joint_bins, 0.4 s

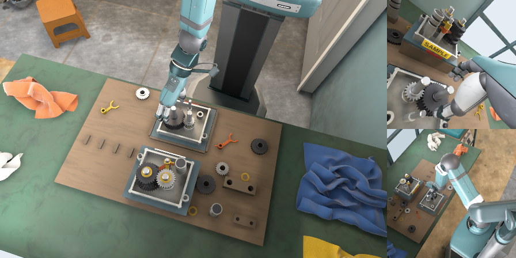R joints 15 43 126 -26 0, 524 -106 138, 0 0 -100, 97 -26 0, 75, tips 15 2 124, 23 91 126, 6 92 126. Torso joints 781. Base. Camera 864 81 858, -38 -13 -92, -38 93 3

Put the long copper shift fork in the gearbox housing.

128 118 131 135 128 198 128 128 128 128 128 128 128 128 128 128 128 128 128
